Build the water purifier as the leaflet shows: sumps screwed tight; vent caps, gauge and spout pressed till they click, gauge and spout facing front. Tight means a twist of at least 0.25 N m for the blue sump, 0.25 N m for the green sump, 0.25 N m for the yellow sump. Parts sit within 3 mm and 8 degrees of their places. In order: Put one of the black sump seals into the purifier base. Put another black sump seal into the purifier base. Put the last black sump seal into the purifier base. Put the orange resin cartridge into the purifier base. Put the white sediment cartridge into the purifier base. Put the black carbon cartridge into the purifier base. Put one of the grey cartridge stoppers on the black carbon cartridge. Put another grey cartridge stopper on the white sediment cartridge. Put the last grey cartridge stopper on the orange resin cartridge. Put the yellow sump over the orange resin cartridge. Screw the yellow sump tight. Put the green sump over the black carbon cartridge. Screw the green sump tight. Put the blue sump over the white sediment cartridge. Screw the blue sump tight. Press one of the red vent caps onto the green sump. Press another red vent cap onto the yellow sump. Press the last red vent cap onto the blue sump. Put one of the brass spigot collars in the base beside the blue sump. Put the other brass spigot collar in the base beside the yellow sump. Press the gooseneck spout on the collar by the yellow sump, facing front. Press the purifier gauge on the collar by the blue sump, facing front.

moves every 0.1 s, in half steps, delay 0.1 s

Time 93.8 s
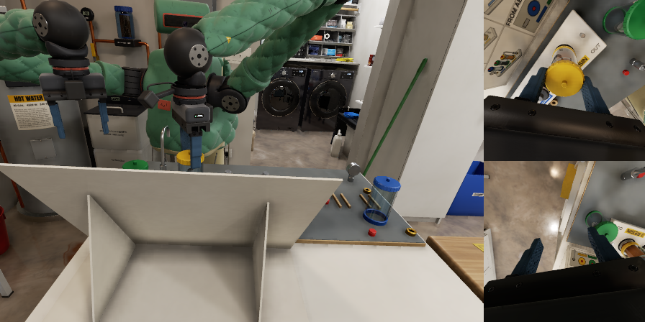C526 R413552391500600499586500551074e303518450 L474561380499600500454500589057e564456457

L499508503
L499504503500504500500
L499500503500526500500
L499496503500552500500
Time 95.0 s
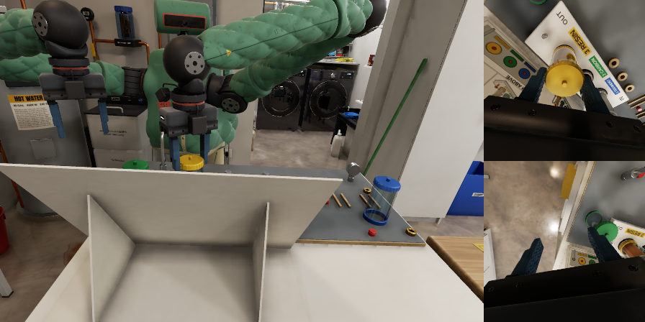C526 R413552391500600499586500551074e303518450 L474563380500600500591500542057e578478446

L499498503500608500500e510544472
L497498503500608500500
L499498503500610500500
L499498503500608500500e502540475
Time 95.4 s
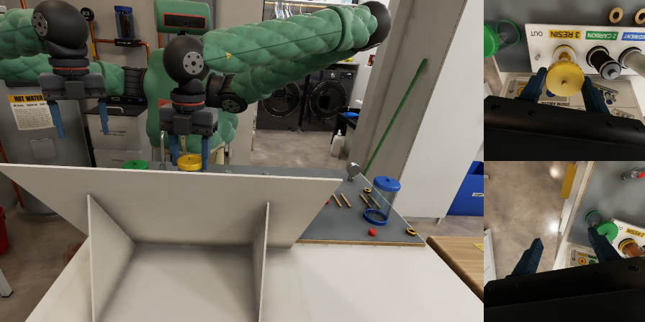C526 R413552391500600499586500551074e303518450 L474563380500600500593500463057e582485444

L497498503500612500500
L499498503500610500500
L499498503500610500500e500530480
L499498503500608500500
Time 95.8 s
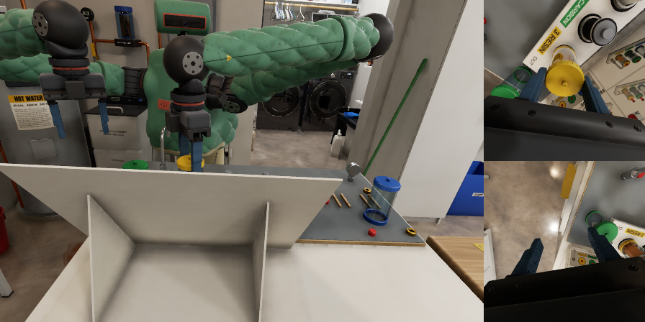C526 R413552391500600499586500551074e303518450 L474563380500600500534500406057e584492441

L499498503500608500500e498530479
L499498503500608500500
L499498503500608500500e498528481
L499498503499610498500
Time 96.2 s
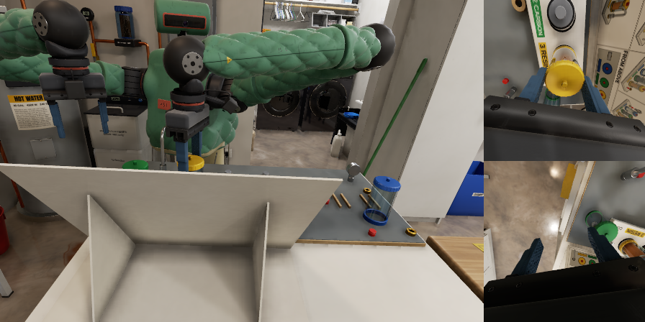C526 R413552391500600499586500551074e303518450 L474564380500600500464500407057e585496440

L499498503500610500500e497526484
L499498503500608500500
L499498503500610500500e497526484
L499498503500610500500
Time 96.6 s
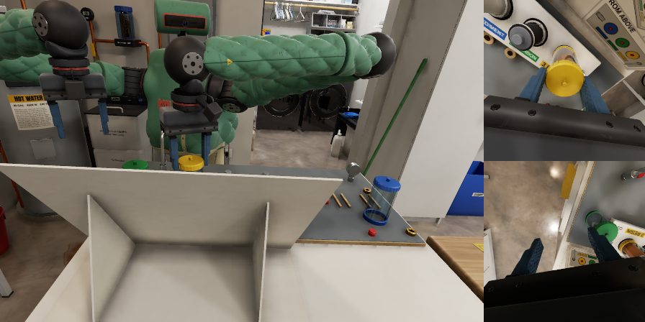C526 R413552391500600499586500551074e303518450 L474564380500600500407500463057e587501439

L499498503500612500500e496522485
L499498503500608500500
L499498503500610500500e496522486
L499498503500604500500
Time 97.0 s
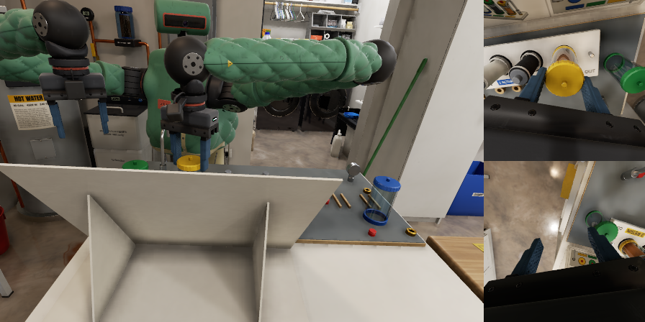C526 R413552391500600499586500551074e303518450 L475564380500600500410500544057e588505437

L499496503500568500500
L499496503500534500500
L499496503500516500500e493494494
L499496503500514500500
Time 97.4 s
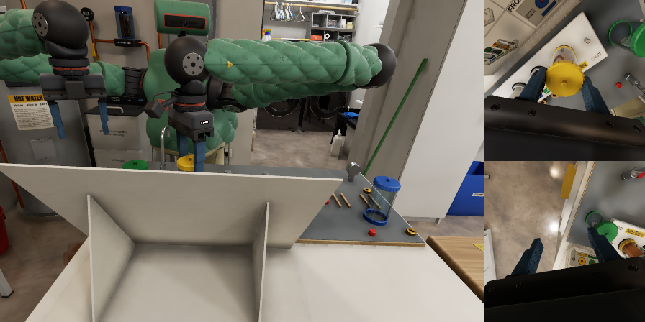C526 R413552391500600499586500551074e303518450 L475564380500600500438500579057e588507437

L499496503500514500500
L499496503500514500500
L499496503500512500500e494516487
L497498503500514500500e496548476
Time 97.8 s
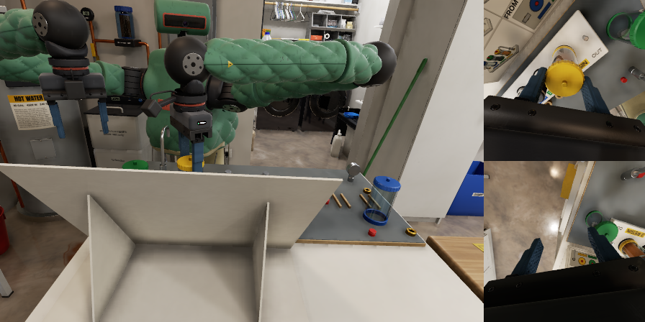C526 R413552391500600499586500551074e303518450 L475564380500600500447500585057e588508437

L497496503500514500500e500574470
L499496503e498562475
L499496503498502501500
hold
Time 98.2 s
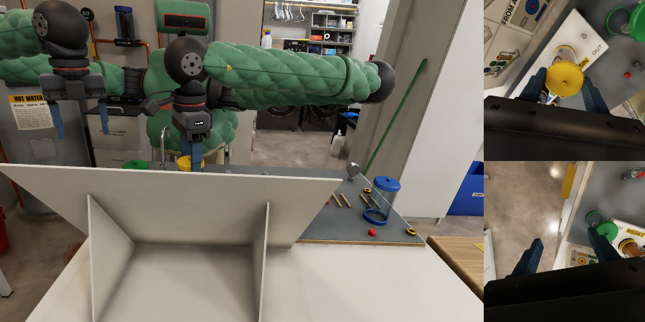C526 R413552391500600499586500551074e303518450 L475564380500600500453500588057e589517433

hold
L499498503500500500510
hold
hold
hold
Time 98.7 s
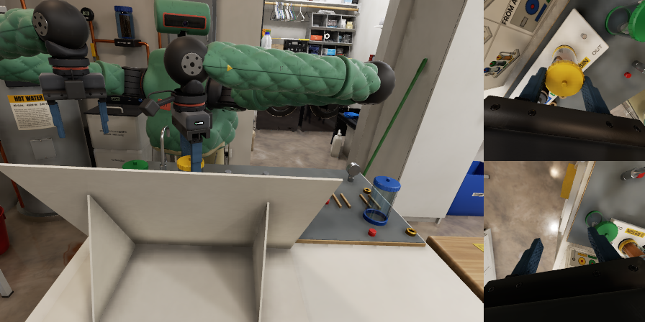C526 R413552391500600499586500551074e303518450 L475564380500600500453500588067e589518433

L499496503498498501500
L497496503498480501500e491478499
L497496503500454500500e488448507
L497494503500428500500
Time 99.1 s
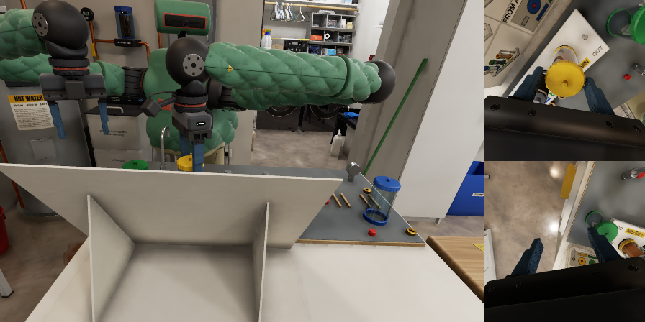C526 R413552391500600499586500551074e303518450 L475564380499600500447500585067e589516434

L499494503500404500500
L499498503500394500500
L499498503500392500500e488482497
L497496503500392500500
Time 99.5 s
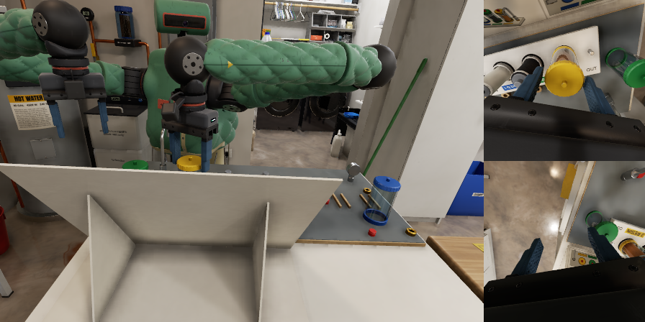C526 R413552391500600499586500551074e303518450 L475564380500600500406500535067e588507437

L497496503500392500500e487486495
L497496503499392498500
L499496503500392500500e487486495
L499496503500390500500
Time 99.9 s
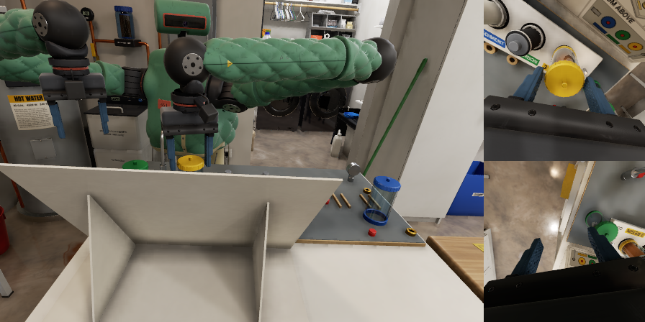C526 R413552391500600499586500551074e303518450 L474564380500600499415500447067e587502438

L499496503500390500500e487484495
L499496503500394500500
L498496501500392500500e485484496
L496496502500392500500
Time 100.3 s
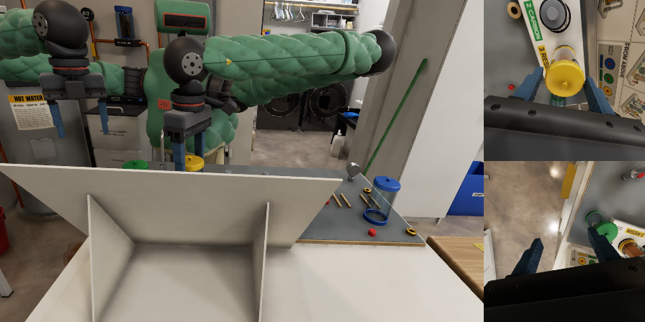C526 R413552391500600499586500551074e303518450 L474564380500600500471500404067e586499439

L497496503500390500500e483480496
L499496503500392500500
L501498502500390500500e486480497
L501496502500394500500
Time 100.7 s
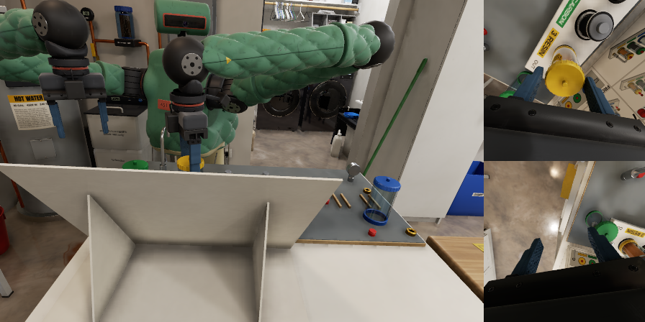C526 R413552391500600499586500551074e303518450 L474564380500600500551500414067e584494441

L499496503500392500500e481476497
L497496503500394500500
L499496503500392500500e480476500
L499496503500390500500
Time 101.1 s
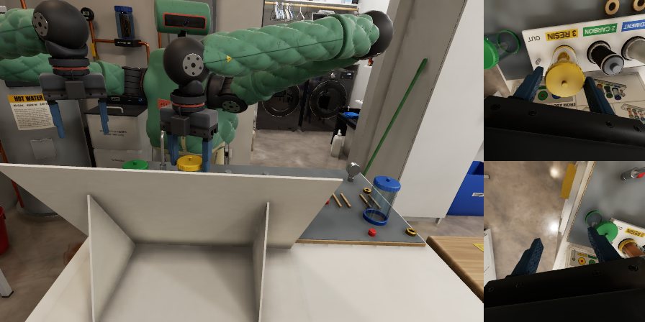C526 R413552391500600499586500551074e303518450 L474564380500600500597500477067e583488442

L499496503500392500500e480476500
L499496503500410500500e488494492
L501496502500430500500
L501498502500454500500
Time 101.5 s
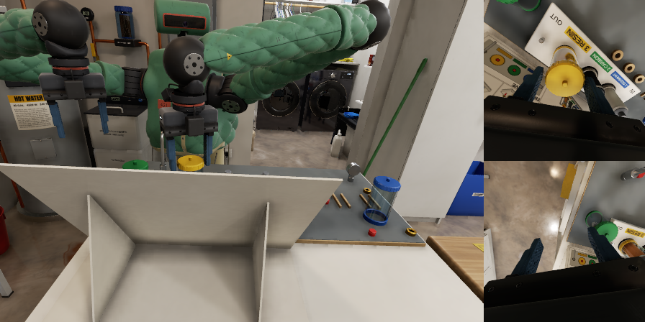C526 R413552391500600499586500551074e303518450 L474564380500600501582500557067e581483445

L497496503500474500500e489498489
L498496505
L499496503499498498500
hold
